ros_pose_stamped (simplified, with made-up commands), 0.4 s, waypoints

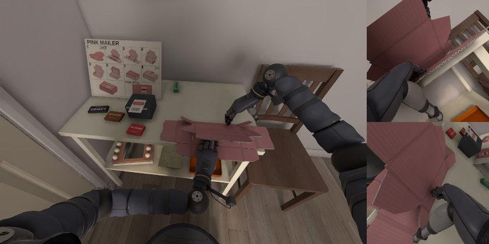R 576 -206 818, -2 -29 -96, 0 96 -29, 96, tips 15 -12 123, 15 110 122, 3 107 125, -13 107 122, -28 105 102. L 459 -82 728, 72 -16 -67, -66 14 -74, 96, tips 15 12 123, 21 -106 124, 4 -106 125, -12 -106 122, -28 -104 102. Base. Head 6 47. Camera 126 9 1273, 68 7 -73, 10 -99 0
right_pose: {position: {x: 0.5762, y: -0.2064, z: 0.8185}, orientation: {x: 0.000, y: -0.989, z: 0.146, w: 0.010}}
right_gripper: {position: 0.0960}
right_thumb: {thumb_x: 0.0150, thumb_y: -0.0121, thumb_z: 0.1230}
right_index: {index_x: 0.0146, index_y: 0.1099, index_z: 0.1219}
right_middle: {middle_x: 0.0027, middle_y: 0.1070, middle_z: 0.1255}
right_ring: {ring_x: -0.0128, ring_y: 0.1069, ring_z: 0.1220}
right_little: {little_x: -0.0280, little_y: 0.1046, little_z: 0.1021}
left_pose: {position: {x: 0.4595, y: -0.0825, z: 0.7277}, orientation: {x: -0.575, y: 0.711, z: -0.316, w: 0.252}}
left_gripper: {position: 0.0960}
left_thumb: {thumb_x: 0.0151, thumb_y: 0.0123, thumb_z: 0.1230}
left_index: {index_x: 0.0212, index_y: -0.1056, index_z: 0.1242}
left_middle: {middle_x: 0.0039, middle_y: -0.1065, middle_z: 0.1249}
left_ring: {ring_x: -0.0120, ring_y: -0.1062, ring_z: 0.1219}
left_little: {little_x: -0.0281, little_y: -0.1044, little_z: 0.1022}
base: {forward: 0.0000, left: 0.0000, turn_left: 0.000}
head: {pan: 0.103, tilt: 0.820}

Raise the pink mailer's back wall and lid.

right_pose: {position: {x: 0.5721, y: -0.2187, z: 0.8237}, orientation: {x: -0.100, y: -0.978, z: 0.077, w: 0.165}}
right_thumb: {thumb_x: 0.0149, thumb_y: -0.0120, thumb_z: 0.1231}
right_index: {index_x: 0.0307, index_y: 0.1063, index_z: 0.1243}
right_middle: {middle_x: 0.0040, middle_y: 0.1047, middle_z: 0.1259}
right_little: {little_x: -0.0282, little_y: 0.1043, little_z: 0.1022}
left_pose: {position: {x: 0.4584, y: -0.0814, z: 0.7148}, orientation: {x: -0.581, y: 0.721, z: -0.293, w: 0.239}}
left_gripper: {position: 0.0897}
left_thumb: {thumb_x: 0.0151, thumb_y: 0.0120, thumb_z: 0.1231}
left_index: {index_x: 0.0210, index_y: -0.0919, index_z: 0.1281}
left_middle: {middle_x: 0.0050, middle_y: -0.0914, middle_z: 0.1272}
left_ring: {ring_x: -0.0120, ring_y: -0.1056, ring_z: 0.1225}
base: {forward: -0.0001, left: 0.0000, turn_left: 0.000}
head: {pan: 0.102, tilt: 0.820}
